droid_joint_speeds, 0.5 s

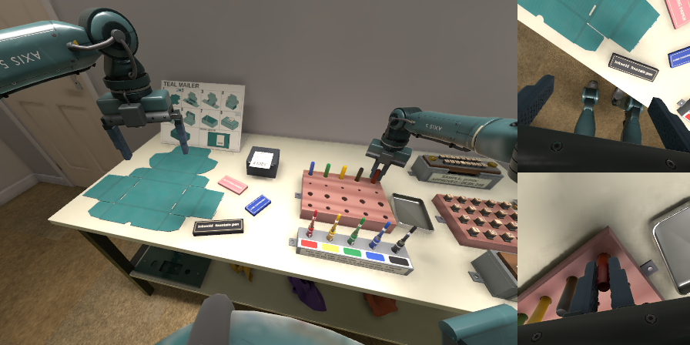R joints 95 54 -116 52 -74 75 -137, 535 -513 79, 0 -1 -100, -74 -67 1, 13. L joints 108 30 -92 83 -75 99 -126, 506 139 281, 0 0 -100, 0 -100 0, 110. Torso joints 335. Base. Camera 113 -16 513, 76 -14 -64, -19 -98 0

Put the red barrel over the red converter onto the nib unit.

[0.31, 0.12, -0.10, 0.36, -0.03, 0.13, 0.14, 1.00, 0.00, 0.00, 0.00, 0.00, 0.00, 0.00, 0.00, 0.00, -0.002, 0.000, 0.000, 0.000]
